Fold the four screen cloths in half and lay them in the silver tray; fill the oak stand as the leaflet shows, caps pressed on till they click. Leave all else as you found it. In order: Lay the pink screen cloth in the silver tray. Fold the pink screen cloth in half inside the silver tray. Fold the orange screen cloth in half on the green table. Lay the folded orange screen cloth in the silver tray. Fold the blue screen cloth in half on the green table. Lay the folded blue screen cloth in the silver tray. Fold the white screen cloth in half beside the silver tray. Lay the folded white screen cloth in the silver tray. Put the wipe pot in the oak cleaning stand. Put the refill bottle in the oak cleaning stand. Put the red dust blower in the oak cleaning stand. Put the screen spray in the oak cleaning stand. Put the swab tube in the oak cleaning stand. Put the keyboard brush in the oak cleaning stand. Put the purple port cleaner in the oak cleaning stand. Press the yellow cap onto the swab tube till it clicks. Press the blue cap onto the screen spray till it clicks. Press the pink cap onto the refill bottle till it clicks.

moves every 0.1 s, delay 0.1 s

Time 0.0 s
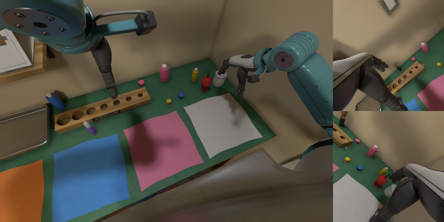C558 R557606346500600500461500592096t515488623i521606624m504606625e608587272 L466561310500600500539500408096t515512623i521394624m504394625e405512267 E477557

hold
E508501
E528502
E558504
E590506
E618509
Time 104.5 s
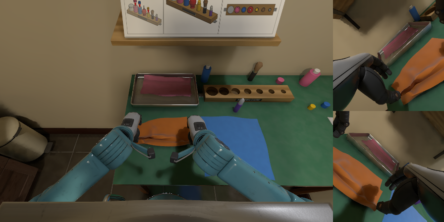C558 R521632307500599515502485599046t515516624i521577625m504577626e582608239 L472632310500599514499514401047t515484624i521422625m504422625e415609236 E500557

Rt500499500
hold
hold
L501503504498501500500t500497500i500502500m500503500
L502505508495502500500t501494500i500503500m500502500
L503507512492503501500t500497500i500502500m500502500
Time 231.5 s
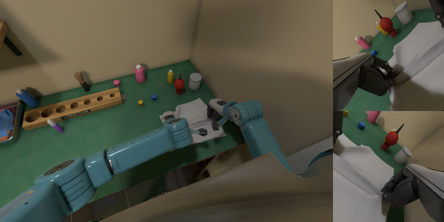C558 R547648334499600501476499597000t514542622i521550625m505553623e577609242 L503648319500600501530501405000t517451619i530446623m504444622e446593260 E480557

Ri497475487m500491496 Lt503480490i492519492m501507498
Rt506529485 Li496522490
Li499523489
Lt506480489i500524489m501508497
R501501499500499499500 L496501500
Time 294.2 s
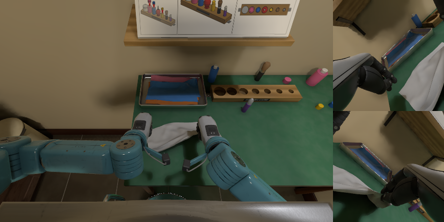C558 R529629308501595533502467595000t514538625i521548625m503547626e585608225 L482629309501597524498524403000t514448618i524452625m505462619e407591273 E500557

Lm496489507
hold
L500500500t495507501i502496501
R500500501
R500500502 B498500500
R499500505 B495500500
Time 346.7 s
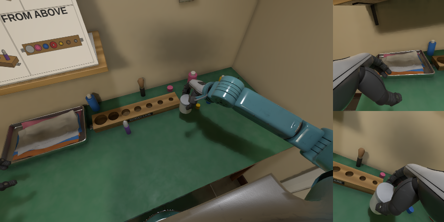C553 R520621352470595508490488599047t515515624i521578625m504576625e598591284 L386616279535587535571500429054t515488624i521419626m504418625e370539184 E480553

hold
R494500502
R487501504500499500500t502520497
R481501506500498499500
R478500508500498499500
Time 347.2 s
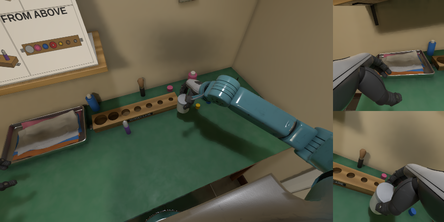C553 R516621353470595508489488599047t516515624i521578625m504576625e595592285 L386616279535587535571500429054t515488624i521419626m504418625e370539184 E480553

R474501509499497500500
R472501509499497500500
R470501508500497499500
R468501507500497499500
R468502505500498500500
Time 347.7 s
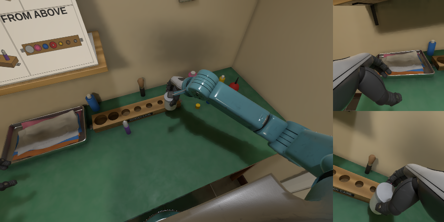C553 R501622358471596505483490598047t516515624i521578625m504576625e582595292 L386616279535587535571500429054t515488624i521419626m504418625e370539184 E480553

R468502503500498500500
R467502501500498500500
R466502499500498500500
R463502496500497500500
R460502495
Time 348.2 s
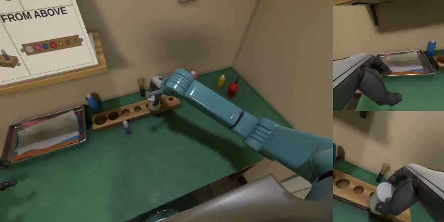C553 R484623358471596503479490597047t516515624i521578625m504576625e566597296 L386616279535587535571500429054t515488624i521419626m504418625e370539184 E480553

R457503494501498501500e467498504
R456502493501498501500
R457502492500498500500
R458503491500498500500
R461502491
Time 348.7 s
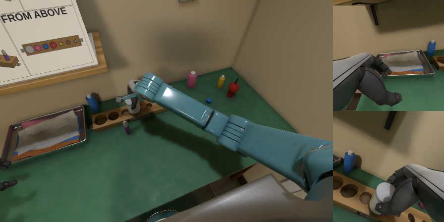C553 R460625355471596502476490596047t516515624i521578625m504576625e547596298 L386616279535587535571500429054t515488624i521419626m504418625e370539184 E480553

R464502490500499500500
R466501490
R467501489e475490501
R467501489e478484506
R468501489e478481507
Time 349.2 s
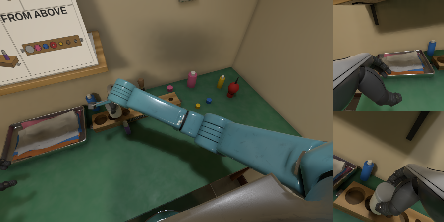C553 R441626349471596502474490596047t516515624i521578625m504576625e531592297 L386616279535587535571500429054t515488624i521419626m504418625e370539184 E480553

R470500490e478482504
R474501491e479484502
R480501493e483487500
R487501496e488491500
R492501497e494494501
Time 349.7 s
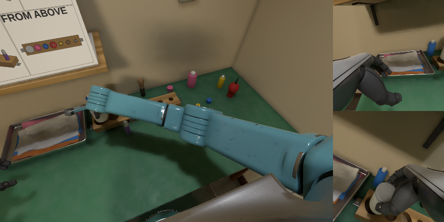C553 R428627345471596502474490596047t516515624i521578625m504576625e519583299 L386616279535587535571500429054t515488624i521419626m504418625e370539183 E480553

R496503499e497496501
R498502500e499496502
R499503499e500496502
Re500496502
R499502500
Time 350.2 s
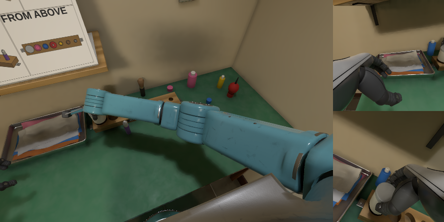C553 R426628344471596502474490596047t516515624i521578625m504576625e517580300 L386616279535587535571500429054t515488624i521419626m504418625e370539184 E480553

hold
hold
hold
Re501497504
R501501501
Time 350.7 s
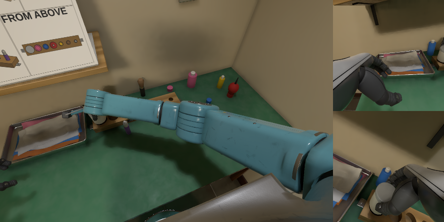C553 R426629344471596502474490596047t516515624i521578625m504576625e517580300 L386616279535587535571500429054t515488624i521419626m504418625e370539184 E480553

R501501502499500500500e500495504
R501502501e499494504
R500502501e499495504
R500503501e499497503
R500503500e499497502
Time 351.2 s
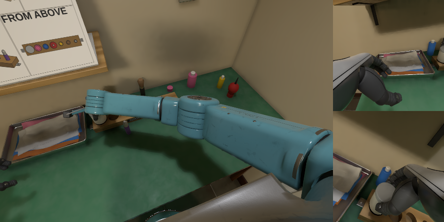C553 R426630345471596501474491596047t516515624i521578625m504576625e517577302 L386616279535587535571500429054t515488624i521419626m504418625e370539184 E480553

R500502500e499497502
R501503500e499497502
R501504500e499497502
R500504500e499497502
R500504500e498498501
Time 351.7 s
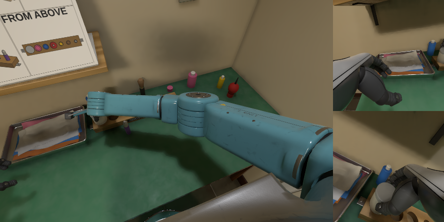C553 R426632345471596501474491596047t516515624i521578625m504576625e517576303 L386616279535587535571500429054t515488624i521419626m504418625e370539184 E480553

R500504500e498497501
R500504500e498497501
R500505500e498498501
R500505500e498498500
R500504500e498500500
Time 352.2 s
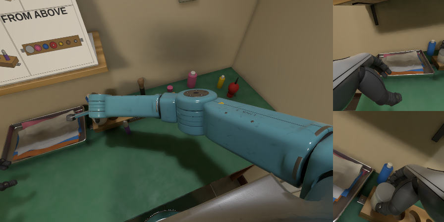C553 R426634345471596501474491596047t516515624i521578625m504576625e516574303 L386616279535587535571500429054t515488624i521419626m504418625e370539184 E480553

R500503500
R500503500
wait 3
Rt500510499i499494499m500496499
Rt500501500i500499500m500499500
Rt500499500i500501500m500501500
Rt500499500i500502500m500502500
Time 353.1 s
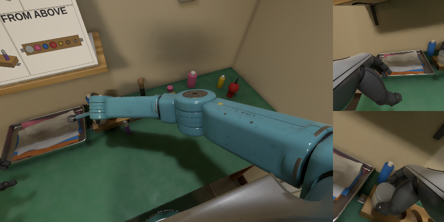C553 R426636345471596501474491596049t516514625i521578625m504576625e516575303 L386616279535587535571500429054t515488624i521419626m504418625e370539183 E480553

R500500500t500499500i500502500m500503500
Rt500498500i500503500m500503500
Rt500493500i500508500m500509500
Rt500494500i500507500
Ri500504500
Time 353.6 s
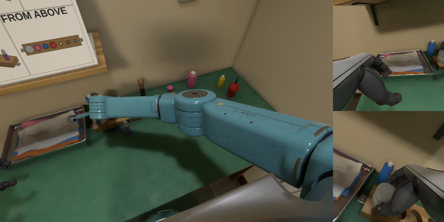C553 R426636345471596501474491596058t516510625i521583626m504582626e516575303 L386616279535587535571500429054t515488624i521419626m504418625e370539184 E480553

hold
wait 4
R500499500
R500497500
R501494500
R502490500
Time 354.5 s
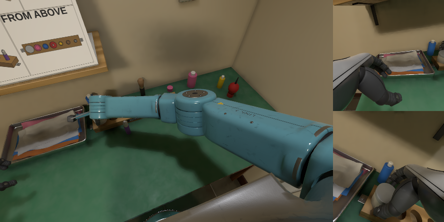C553 R426635345471596501474491596067t516506625i521587625m504587626e516574303 L386616279535587535571500429054t515488624i521419626m504418625e370539184 E480553

R502488500
R502487500
R502487499
R503488500
R505490502
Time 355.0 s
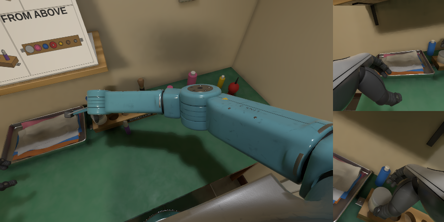C553 R427629345471596501474491596067t516506625i521587625m504588626e519573306 L386616279535587535571500429054t515488624i521419626m504418625e370539184 E480553

R508492503499501501500
R515493506499502502500t500501500m500499500
R522494508498503503500e525500513
R529494511498504504500e532501514
R534494513498505505500e537503512
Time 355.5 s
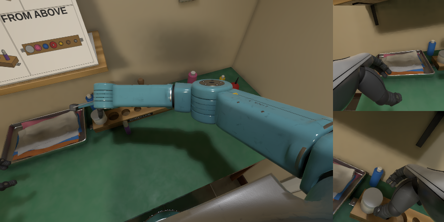C553 R433624347468595501477492597066t515507625i521587625m504587626e527572310 L386616279535587535571500429054t515488624i521419626m504418625e370539184 E480553

R537495514497506506500i500499500e540504510
R539496514497507506500e541504508
R540497514497507505500e540503505
R539497514498506504500e538501503
R538497514498506504500t500502500i500499500m500499500e535500502
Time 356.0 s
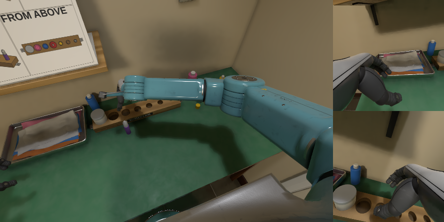C553 R453621354459591501489494599065t515507625i521586625m504587626e548574315 L386616279535587535571500429054t515488624i521419626m504418625e370539183 E480553

R538498515498507503500t500506500i500496500m500498500e533500500
R538497517499508503500t500501500i500499500m500499500e531498499
R539498518499508503500
R541498519499509502500
R542498520498510502500
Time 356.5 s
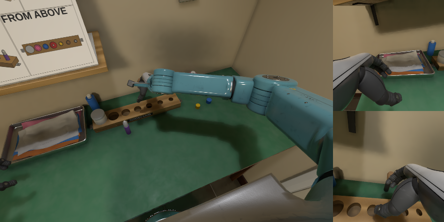C553 R473620363453588505503496600061t516509625i521585625m504585626e566574315 L386616279535587535571500429054t515488624i521419626m504418625e370539184 E480553

R541498521499510502500
R541499522499509502500e525493496
R540498522499509502500t500501500m500499500e523491497
R539498522499509502500e520492497
R536499521500508501500t500502500i500499500
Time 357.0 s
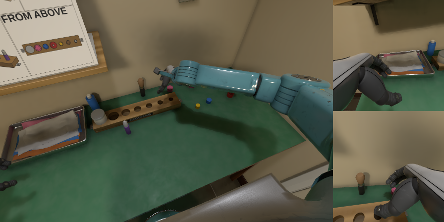C553 R496619374451586511520499598062t515509625i521585625m504585626e580571313 L386616279535587535571500429054t515488624i521419626m504418625e370539184 E480553

R533500520500507501500t499500500
R530500519500507501500
R529502519500506500500
R528503520500505500500
R528505521500505500500
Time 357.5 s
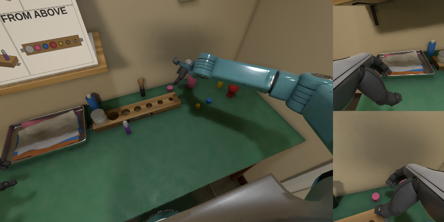C553 R513619385451586517533500594060t515509625i521584625m504585626e587569310 L386616279535587535571500429054t515488624i521419626m504418625e370539184 E480553

R527507522500506501500e503496500
R526508522500506501500
R525507522500505500500
R522508521501504500500
R519507519501504500500
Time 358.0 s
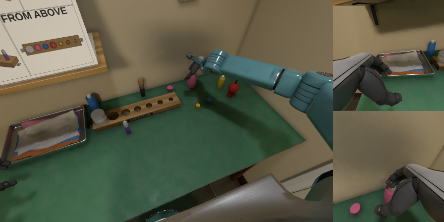C553 R528622397452585521542501591060t515509625i521584625m504585626e588568310 L386616279535587535571500429054t515488624i521419626m504418625e370539184 E480553

R517507515500503500500
R513505512500503500500
R509503508
R504502505501501500500
hold
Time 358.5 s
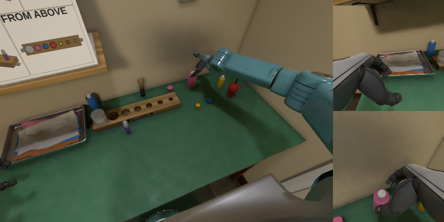C553 R536625404453585524547501588060t515509625i521584625m504585626e586569311 L386616279535587535571500429054t515488624i521419626m504418625e370539184 E480553

hold
hold
R499502501
R498504502
R497507502t501504500i500497500m500498500
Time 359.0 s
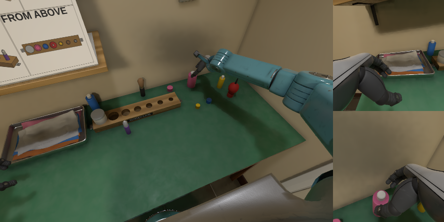C553 R536626405453585525547500588060t515509625i521584625m504585626e585569312 L386616279535587535571500429054t515488624i521419626m504418625e370539184 E480553

R497508502t500501500i500499500m500499500
R496508502t500503500i500498500m500498500
R497507503t500499500i500501500m500500499
R498507502
R499507501
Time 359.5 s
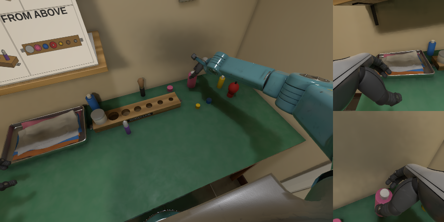C553 R534630407453585525547500588057t515511625i521583625m504583625e582571312 L386616279535587535571500429054t515488624i521419626m504418625e370539184 E480553

R499507501
R499507501
R499506500
R500505500
R500504501
